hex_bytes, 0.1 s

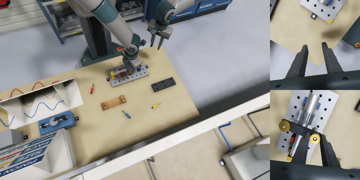R 18 842 467, 0 100 0, 59 0 -81, 27. L 172 794 621, 0 100 0, -89 0 45, 36. Camera 942, 5 93 38, 100 -6 0

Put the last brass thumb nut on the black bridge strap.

800800800800800800FFF800800800800800800B75
